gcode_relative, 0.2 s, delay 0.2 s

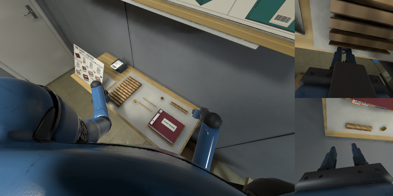R 461 -217 208, 54 0 -84, 0 100 0, 44. L 441 496 35, 0 0 -100, -38 -93 0, 16. Base. Head 17 60. Camera 95 20 887, 48 14 -86, 29 -96 0

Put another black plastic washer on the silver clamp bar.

T2 G91 G1 X-2.6 Y-15.4 Z41.6 A0.1 B0.1 C-1.5 S13.3
